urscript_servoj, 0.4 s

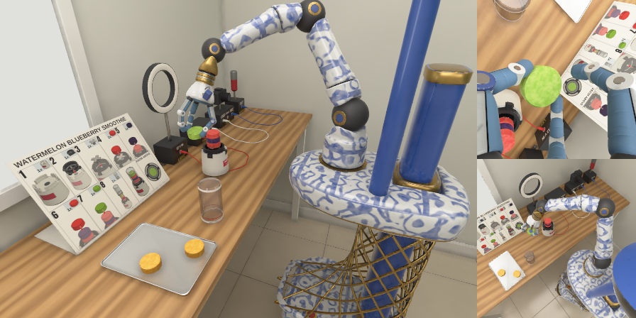R joints 29 29 65 100 -12 46 21, 508 253 260, 15 43 -89, 95 18 25, 52, tips 0 -40 147, 25 14 146, -29 17 147. Torso joints 584. Base. Camera 2 920 585, 40 -79 -47, -90 -44 -3
servoj([0.5132, 0.5092, 1.1371, 1.7523, -0.2018, 0.7983, 0.3659])
rq_move(161)
set_thumb([0.000, -0.040, 0.147])
set_index([0.025, 0.014, 0.146])
set_middle([-0.029, 0.017, 0.147])
set_torso([0.584])
set_base([0.000, 0.000, 0.0000])

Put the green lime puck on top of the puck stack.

servoj([0.8045, 0.3872, 1.1882, 1.8804, -0.1034, 0.6698, 0.4004])
rq_move(192)
set_thumb([0.000, -0.033, 0.146])
set_index([0.021, 0.012, 0.145])
set_middle([-0.022, 0.011, 0.145])
